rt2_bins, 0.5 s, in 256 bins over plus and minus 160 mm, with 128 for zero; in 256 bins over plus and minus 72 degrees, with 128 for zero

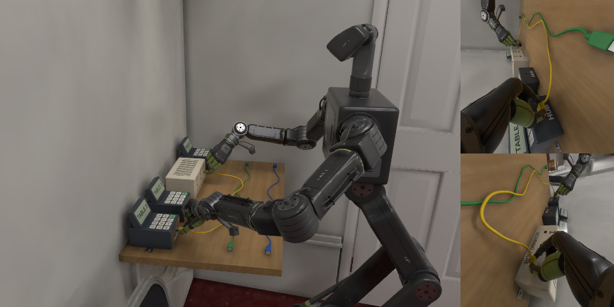R 540 -313 53, 65 0 -76, 3 100 2, 4, tips 16 33 124, 16 59 126, 7 45 64, -10 43 57, -22 41 52. L 555 152 51, 69 -5 -72, 7 100 0, 4, tips 18 -33 124, 16 -58 125, 6 -45 63, -10 -43 56, -22 -42 51. Base. Camera 297 1283 757, 9 -93 -36, -99 -10 1

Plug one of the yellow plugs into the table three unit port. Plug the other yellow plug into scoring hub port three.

0 128 128 128 128 128 128 255 128 133 126 129 124 126 128 128 127 128 128 127 128 129 127 120 131 128 128 128 128 255 128 128 128 128 128 128 128 128 128 128 128 128 128 128 128 128 128 128
